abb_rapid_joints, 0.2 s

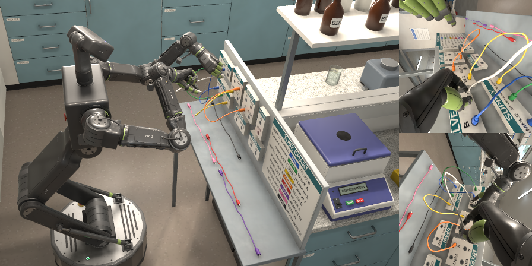R joints 75 11 -50 118 29 -107 -13, 494 -15 274, 70 -38 -60, 46 89 -2, 1, tips 15 36 124, 16 60 125, 6 45 62, -10 42 56, -22 41 51. L joints 66 13 -19 84 53 -84 -74, 650 105 257, 76 0 -65, 0 100 0, 2, tips 16 -35 124, 16 -59 125, 7 -45 63, -10 -43 56, -22 -41 51. Torso joints 370. Base. Camera -1 -1487 1373, 26 71 -66, 96 -28 7
T_ROB_R: MoveAbsJ [75.3,10.8,-50.2,118.2,28.6,-106.6,-12.6], vmax, fine, tool0;
T_ROB_R: g_MoveTo 1.2;
T_ROB_R: Set_thumb [15.3,36.3,124.5];
T_ROB_R: Set_index [15.9,59.7,125.4];
T_ROB_R: Set_middle [6.5,45.2,62.3];
T_ROB_R: Set_ring [-9.7,41.9,56.0];
T_ROB_R: Set_little [-21.8,41.3,50.8];
T_ROB_L: MoveAbsJ [65.8,13.4,-18.6,83.7,53.1,-84.4,-73.9], vmax, fine, tool0;
T_ROB_L: g_MoveTo 1.8;
T_ROB_L: Set_thumb [15.6,-34.9,124.5];
T_ROB_L: Set_index [16.2,-58.5,125.3];
T_ROB_L: Set_middle [6.6,-45.0,62.9];
T_ROB_L: Set_ring [-10.1,-42.6,55.6];
T_ROB_L: Set_little [-21.6,-41.4,51.0];
Set_torso [369.9];
Set_base [0.0,0.0,0.0];

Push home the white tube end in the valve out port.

T_ROB_R: g_MoveTo 0.0;
T_ROB_R: Set_thumb [16.8,49.4,120.4];
T_ROB_R: Set_index [17.5,47.7,121.7];
T_ROB_R: Set_middle [6.5,45.2,62.2];
T_ROB_R: Set_ring [-10.0,41.3,56.7];
T_ROB_R: Set_little [-21.4,41.4,50.7];
T_ROB_L: MoveAbsJ [66.3,13.3,-18.7,82.0,52.8,-83.4,-74.9], vmax, fine, tool0;
T_ROB_L: g_MoveTo 0.0;
T_ROB_L: Set_thumb [16.8,-46.5,120.4];
T_ROB_L: Set_index [17.6,-47.3,121.4];
T_ROB_L: Set_middle [6.6,-45.0,62.8];
T_ROB_L: Set_ring [-10.5,-42.1,56.0];
T_ROB_L: Set_little [-21.2,-41.4,51.0];
Set_base [0.1,0.0,0.0];
